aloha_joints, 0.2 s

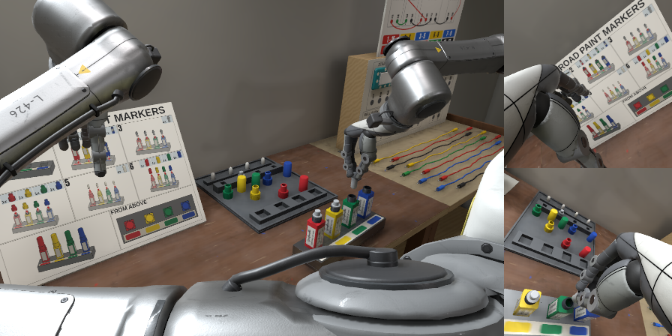R joints 74 82 -62 137 -117 86 -91, 474 -262 169, 1 0 -100, 97 -26 1, 3, tips 17 41 134, 25 57 135, 7 63 136, -11 46 60. L joints 64 61 -39 123 61 -98 65, 634 227 274, 0 0 -100, -100 0 0, 104, tips 9 10 133, 25 -112 135, 7 -113 135, -11 -113 131. Torso joints 691. Base. Camera 41 371 530, 70 -56 -44, -61 -79 3
[1.120, 1.058, -0.675, 2.150, 1.066, -1.703, 1.141, 1.00, 0.009, 0.010, 0.133, 0.025, -0.112, 0.135, 0.007, -0.113, 0.135, -0.011, -0.113, 0.131, 1.292, 1.438, -1.077, 2.391, -2.040, 1.505, -1.597, 0.03, 0.017, 0.041, 0.134, 0.025, 0.057, 0.135, 0.007, 0.063, 0.136, -0.011, 0.046, 0.060, 0.691, 0.000, 0.000, 0.000]

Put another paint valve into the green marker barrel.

[1.120, 1.059, -0.674, 2.152, 1.066, -1.704, 1.142, 1.00, 0.009, 0.010, 0.133, 0.025, -0.112, 0.135, 0.007, -0.113, 0.135, -0.011, -0.113, 0.131, 1.287, 1.433, -1.080, 2.389, -2.036, 1.504, -1.597, 0.00, 0.018, 0.050, 0.131, 0.024, 0.052, 0.133, 0.006, 0.056, 0.133, -0.011, 0.047, 0.060, 0.691, 0.000, 0.000, 0.000]
